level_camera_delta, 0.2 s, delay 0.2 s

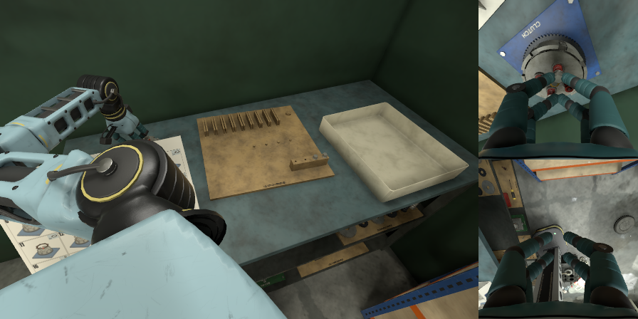R 462 363 -100, 0 100 0, 25 0 -97, 15, tips 19 -16 131, 19 15 131, -19 16 131, -19 -16 131. L -339 517 532, 2 98 19, -97 -3 23, 7, tips 18 12 130, 19 -11 130, -19 -5 128, -19 5 128. Base. Head 58 49. Camera 637, 0 75 66, 100 0 0

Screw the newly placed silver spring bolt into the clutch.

R500500500500500500500t500500500i500500500r500500500 L512499486501634500493t500480490i500530481m500525483r500474483 B500500500 E499500
